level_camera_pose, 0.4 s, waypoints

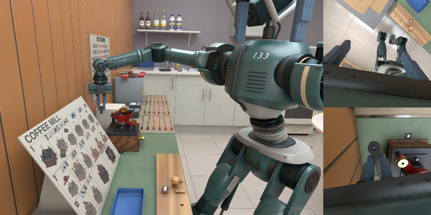R -292 300 1063, 0 100 0, 97 0 25, 13. L 182 -25 410, 0 100 0, -43 0 90, 110. Base. Camera 1224, 1 26 96, 100 -3 0
R427575516500600500597500525013 L546494352500600500457500590110 B500500500

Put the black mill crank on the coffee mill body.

R435570517500600500574500568000
